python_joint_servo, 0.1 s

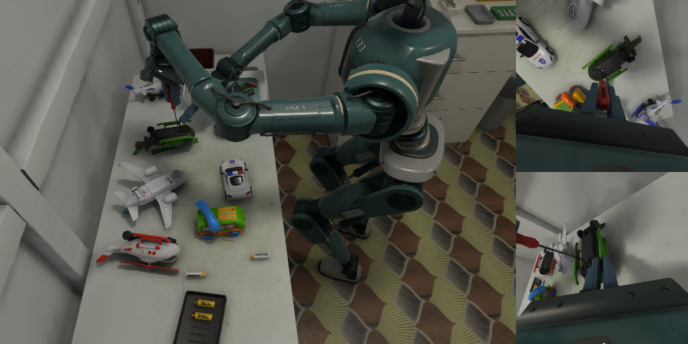R joints 80 0 -101 63 -111 17 53, 590 197 826, 45 74 -50, 56 -67 -49, 6. L joints 92 32 -77 66 -96 104 108, 581 239 943, 2 3 -100, 97 -26 1, 17. Torso joints 290. Base. Camera 77 891 1614, 22 -58 -79, -93 -36 0
right.servo_j([1.390, 0.005, -1.759, 1.102, -1.939, 0.292, 0.929])
right.gripper.move(0.006)
left.servo_j([1.611, 0.559, -1.346, 1.153, -1.684, 1.809, 1.892])
left.gripper.move(0.017)
torso.move(0.290)
base.move(0.000, 0.000, 0.000)

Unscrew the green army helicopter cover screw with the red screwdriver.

right.servo_j([1.390, 0.004, -1.759, 1.101, -1.938, 0.291, 0.928])
right.gripper.move(0.000)
left.servo_j([1.617, 0.565, -1.357, 1.164, -1.678, 1.800, 1.414])
left.gripper.move(0.008)
